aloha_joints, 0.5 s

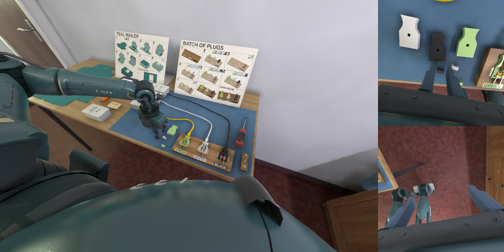R joints -6 111 11 126 110 -82 38, 329 -350 201, 0 0 -100, 0 -100 0, 110. L joints 99 68 -119 120 -97 71 -135, 374 301 37, 0 0 -100, -12 -99 0, 23. Torso joints 357. Base. Head 23 49. Camera 101 30 482, 61 26 -75, 39 -92 0
[1.736, 1.190, -2.068, 2.086, -1.694, 1.240, -2.356, 0.21, -0.101, 1.936, 0.199, 2.196, 1.920, -1.432, 0.655, 1.00, 0.357, 0.000, 0.000, 0.000, 0.399, 0.849]

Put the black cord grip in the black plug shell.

[1.700, 1.205, -2.086, 2.107, -1.742, 1.207, -2.336, 0.21, -0.101, 1.936, 0.200, 2.196, 1.920, -1.432, 0.655, 1.00, 0.357, 0.000, 0.000, 0.000, 0.397, 0.849]
